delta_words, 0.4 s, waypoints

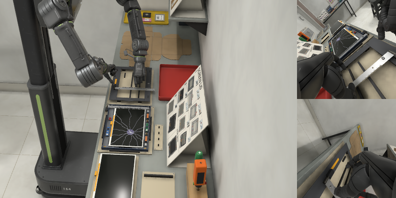R -162 1267 1693, 49 87 2, 2 -3 100, 36, tips 13 6 105, 13 72 106, 5 36 63, -8 34 55, -18 32 50. L -39 1280 1674, -1 100 0, 3 0 100, 24, tips 14 -15 95, 13 -66 97, 5 -36 63, -8 -34 56, -18 -33 50. Base. Camera 1340, 1 64 77, 100 -2 0

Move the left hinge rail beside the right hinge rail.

R down 1 close 1t500500500i500500500m500500499r500500499l500500500 L near 1 open 36t498525509i500477506m500501500r500500500l500500499 B500501500
